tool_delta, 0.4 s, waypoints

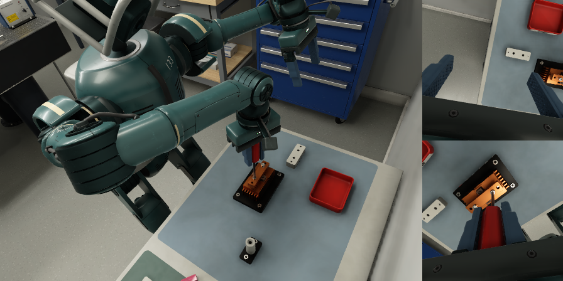R 32 544 437, -1 100 -1, -87 -1 -49, 24. L 191 460 646, 26 95 -19, -58 0 -81, 102. Base. Camera 704, -10 73 68, 99 13 0

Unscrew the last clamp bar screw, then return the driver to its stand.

R499499502500500395476 L500500500
